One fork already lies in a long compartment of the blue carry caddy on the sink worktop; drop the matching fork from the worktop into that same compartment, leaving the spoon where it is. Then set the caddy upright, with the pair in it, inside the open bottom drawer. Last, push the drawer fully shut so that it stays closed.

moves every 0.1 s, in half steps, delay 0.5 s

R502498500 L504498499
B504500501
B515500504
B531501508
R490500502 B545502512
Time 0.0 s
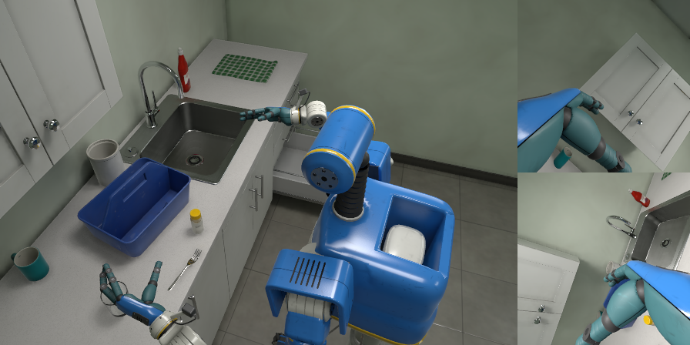C546 R491711521415483450448544573096t515488623i521606624m504606625e607764520 L422709375479489597594525523096t515512623i521394624m504394625e509777306

R479504507 L477506507 B555503515
B560503516
B563502516
B558502515
B549502513
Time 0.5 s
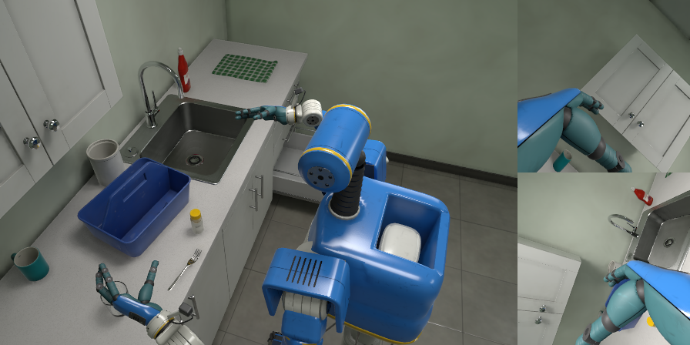C546 R482710523416482448446543572096t515488623i521606624m504606625e594764526 L416708375477489597593525525096t515512623i521394624m504394625e501777309

B537502510
B523501506
hold
hold
hold
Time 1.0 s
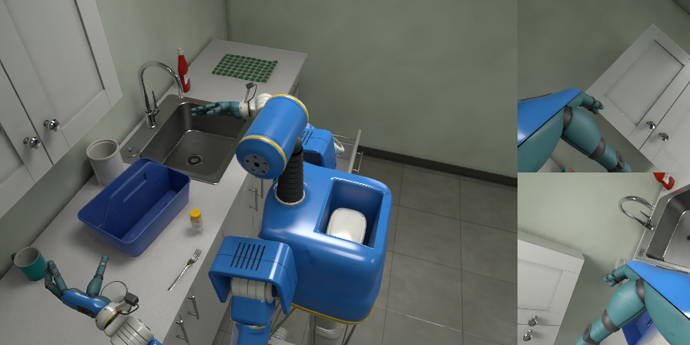C546 R442712530419483444443545569096t515488623i521606624m504606625e560764538 L384710380471490595592524530096t515512623i521394624m504394625e479777317

hold
hold
hold
hold
hold
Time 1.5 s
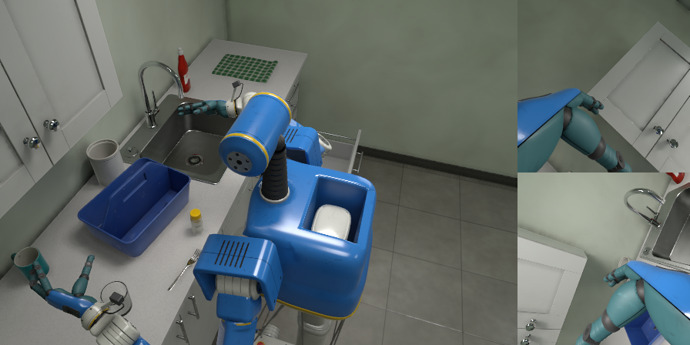C546 R438711530420483443442544569096t515488623i521606624m504606625e553764540 L382709378470489595592525531096t515512623i521394624m504394625e475777318

hold
hold
hold
R502500500 L502500500
R498510500e500512500 L498510500e500512500
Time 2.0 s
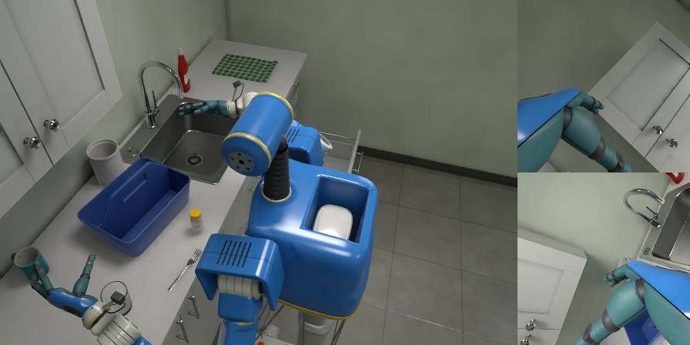C546 R437711530420483443442544569096t515488623i521606624m504606625e553764540 L380709379470489595592524531096t515512623i521394624m504394625e474777318

R500526500e500526500 L500526500e498528500
R502540500e500542500 L502540500e500542500
R504552499e503552495 L504552499e506550501
R504554499e503554493 L504554499e509550502
R504550499e503550495 L503550497e504548501
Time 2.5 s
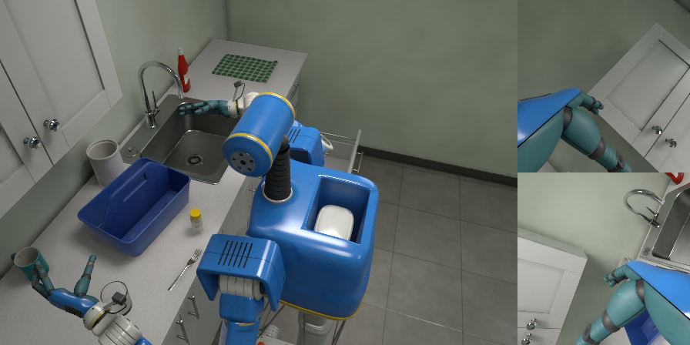C546 R437712530420483443442544569096t515488623i521606624m504606625e553764540 L381710379470489595592525531096t515512623i521394624m504394625e474778318

R503542497e500546500 L502542498e500546500
R502544498e500546500 L502542500e500546500
R502540500e498544502 L502540500e498544498
R502542500e500544502 L504542499e498546498
R502542500e498546502 L504542499e498546498
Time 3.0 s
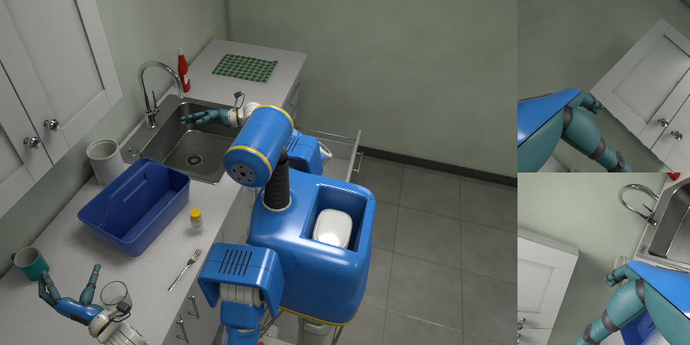C546 R437724530420483443442544569096t515488623i521606624m504606625e554776539 L381722379470489595592525531096t515512623i521394624m504394625e476789318

R502538500e497544505 L504538499e496546499
R504524499e495532507 L502524500e491536498
R504510499 Le491520498
hold
L503498497
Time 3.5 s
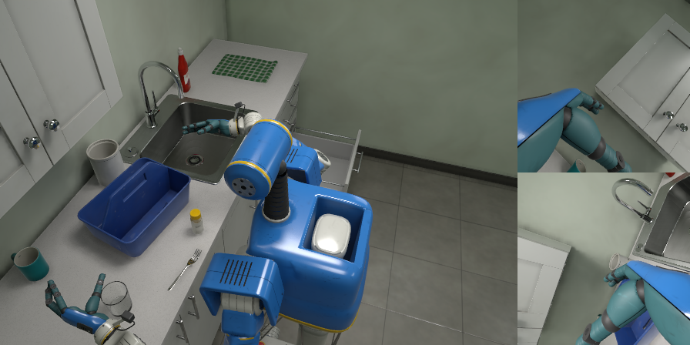C546 R437735530420483443442544569096t515488623i521606624m504606625e554787539 L381733379470489595592524531096t515512623i521394624m504394625e475800318

hold
hold
hold
Lm500503500
Li498500500m500520498
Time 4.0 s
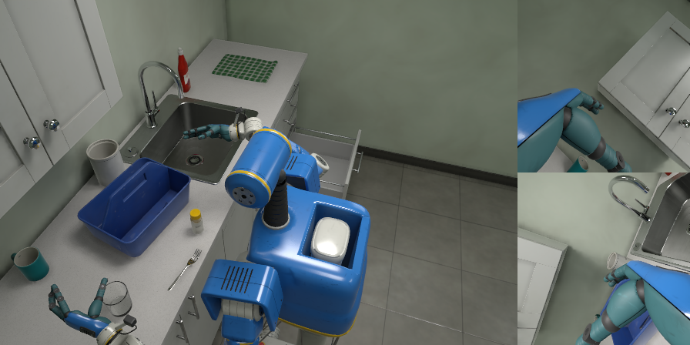C546 R437738530420483443442544569096t515488623i521606624m504606625e553791540 L381736379470489595592525531096t515512623i521394624m504394625e474805318

Li496500500m500547483
Li495500500m502557459
Li496500500m502542453
Lm502518465
L502498500
hold
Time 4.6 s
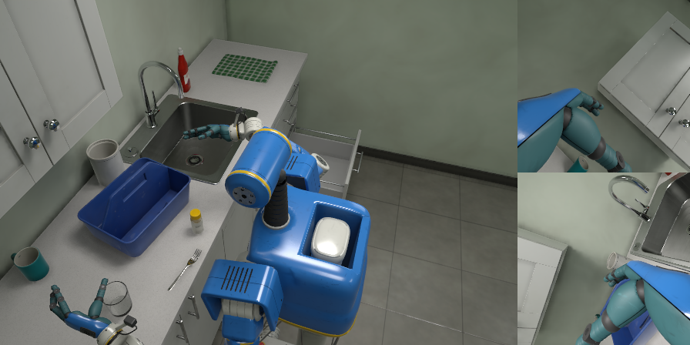C546 R437739530420483443442544569096t515488623i521606624m504606625e553791540 L381736379470489595592525531092t515512623i519394624m504415623e474805318

Rt500502501i500498501m500498500 Lt500498501i499504501
R495496505489496498500t500512501i500488501m500488500 L506522515494506499500t500489501i500517501
R483492514474492494500t500511501 L511556539483514498500t500489501i500516501
R476490520463488492500t500513500i500488500m500488500 L514584554477518497500t500487501i500513500
R472490523461488491500t500511500i500490500m500488500 L516592560474520496500i500512500
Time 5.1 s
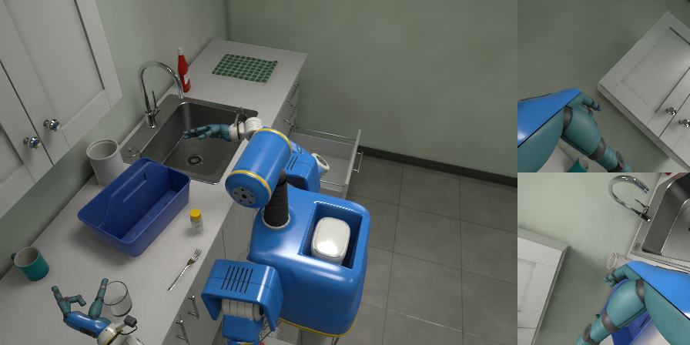C546 R437739530420483443442544569096t515488623i521606624m504606625e553791540 L381736379470489595592525531071t515512623i516395624m506457575e474805318

R472492523461488491500t500513500i500488500m500488500 L516592562474520496500t500495499i500513500
R474490522461488491500t500514500i500488500m500488500 L521588563474522496500t500497498i500513500
R474490520459486491500t500512500i500489500m500488500 L525586564472522496500t500493499i500512500
R474490520461486491500t500510500i500489500m500488500 L529584563472522496500t500489500i500505500
R473492518461488491500t500499500i500499500m500499500 L534582566472522496500t500489500i500505500
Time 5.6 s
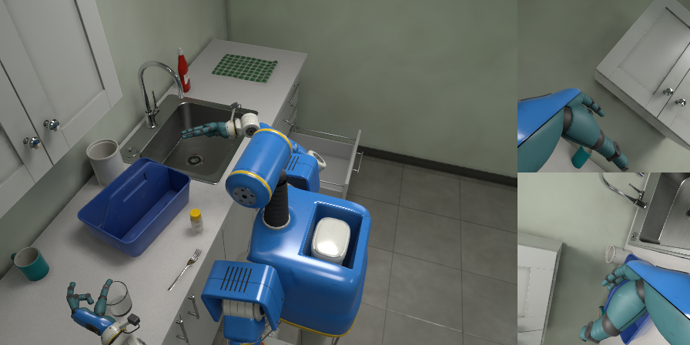C546 R433737533422475442440559554073t515503624i521590625m504591625e548789543 L383751388480502598595526519047t515497626i515414625m506457575e478804316

R475492518461488491500t501509499i500493499m500497499 L536578568474522496500t500489500i500503500
R477492516461488491500t500503500i500497500m500497500 L540576569472522496500t500489500
R477494516461488491500 L544572568472522496500t499500500
R477494516461488491500t500503500i500497500m500499500 L551570570470522497500t500493499i501510498m500500498
R475494516461486491500t501515497i500490498m500495499 L555566571470522497500t500496500i500501500m500500499
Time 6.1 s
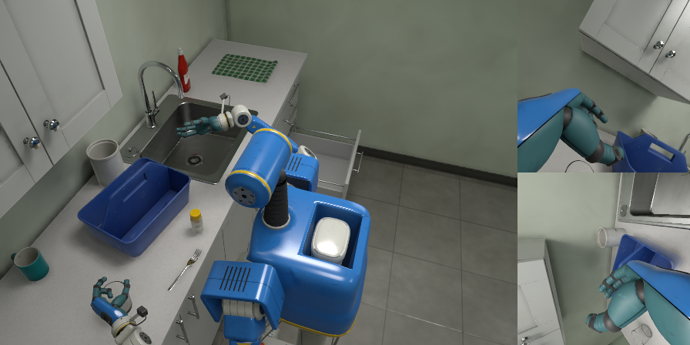C546 R426735539426462444442578524041t515519624i521574626m504574625e540786548 L389773404498524597597524496029t515487625i515429625m506457575e478803316

R474494514459486491500t500501500i500501500m500499500 L558564573472520496500t501489498i501508498m500500499
R474496514461488491500i500503500 L559560571472520496500t500500501i499496501
R478496511461492491500 L564556572472520496500t500499500m500500501
R479498509458494489500 L570552572472522496500t499502501i499495501
R481498506458496489500 L570550572474520496500e461530554
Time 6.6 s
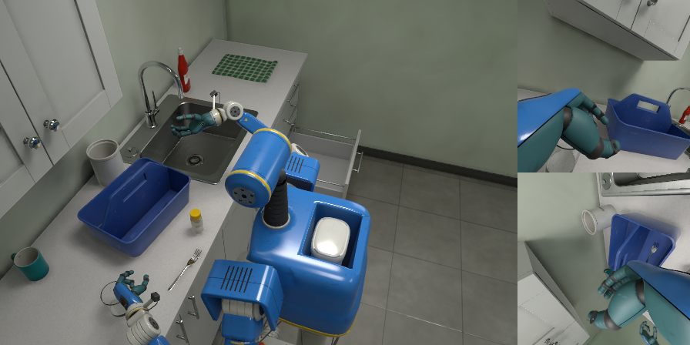C546 R420733543428450451448585491030t516525624i521568625m504572625e531786550 L401792421517546587595517473016t515477624i516436625m506457573e471802316

R481498504461496491500t500499500 L570548572474520496500
R486498503470498493500 L553536553481516496500
L528516524
L507502503496502501500
R503494493
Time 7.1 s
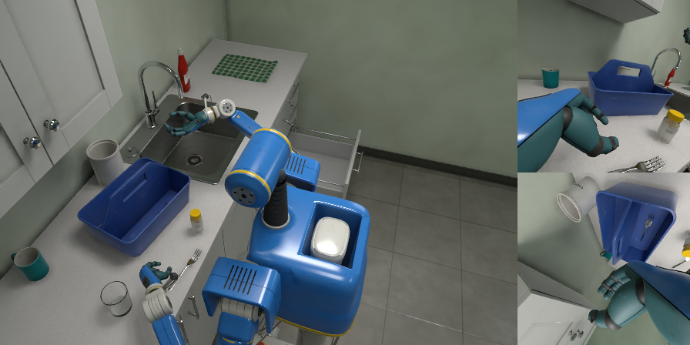C546 R414733547426442465457580458033t515524624i521571625m504571625e525786550 L417807439532563571589506455015t515475625i515432625m506457574e462807324

hold
L504508499
L509538512
L516566525502500500500
L519574529
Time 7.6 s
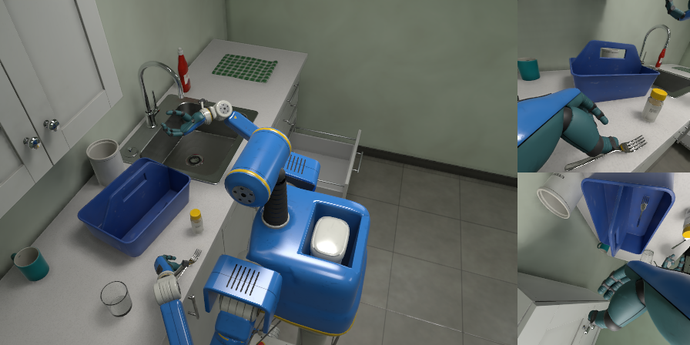C546 R411733548425440472460575447033t515523624i521571625m504571625e523787550 L423812446537569562586500449016t515475625i515432625m506457574e458810331

L516564523
L511546514
L506534509
L503526503
L502522502
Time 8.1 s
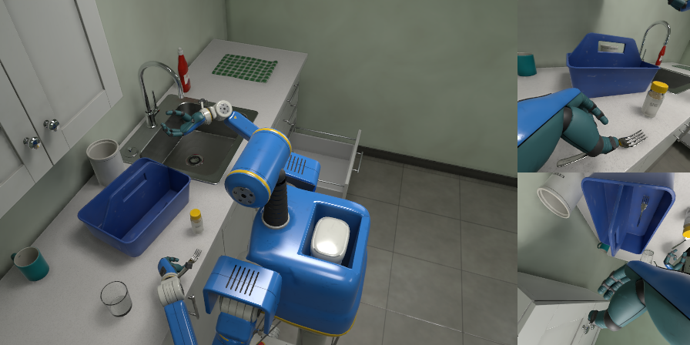C546 R411733548425441472460575447033t515523624i521571625m504571625e523787550 L425823450538568563586500449016t515475625i515432625m506457574e463814333

hold
hold
hold
L502498498
hold
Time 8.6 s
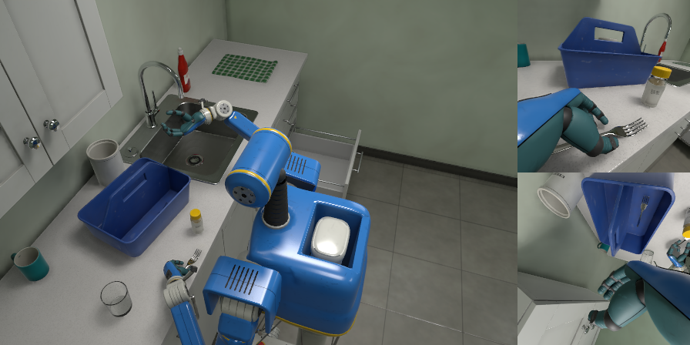C546 R411733548425440472460575447033t515523624i521571625m504571625e523787550 L427832452538568563586500449016t515475625i515432625m506457574e466816335

L501496496
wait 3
L503500497
hold
L502500498
hold
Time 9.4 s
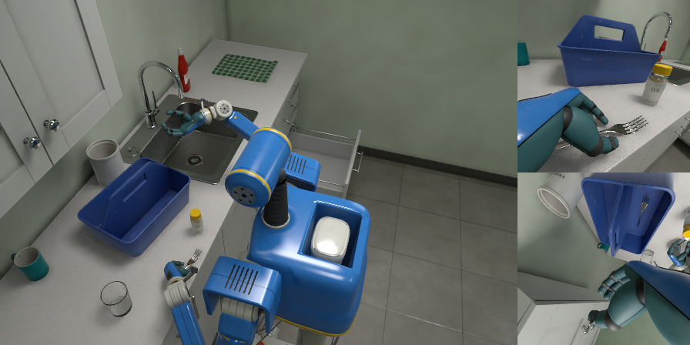C546 R411733548425440472460575447033t515523624i521571625m504571625e523787550 L427833452538568563586500449016t515475625i515432625m506457574e466816335

hold
hold
L502500498
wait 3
Lt500493500i500504500
hold
Li500504500
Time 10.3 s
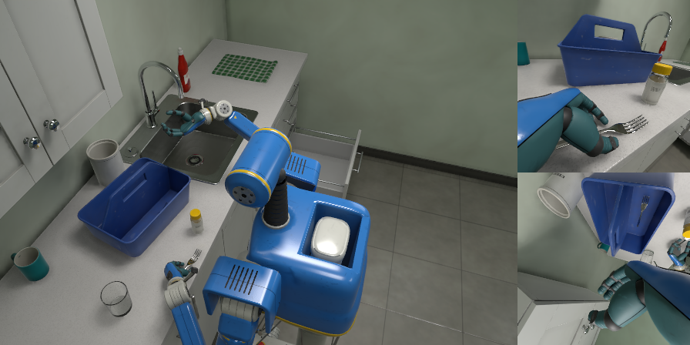C546 R411733548425440472460575447033t515523624i521571625m504571625e523787550 L427833452538568563586500449016t515475625i515432625m506457574e467816335

Lt500494500i500505500
Lt499495500
Lt499495500i500505500
Lt499494500i500505500
Lt499494499i500505500
Lt499494499i500505500
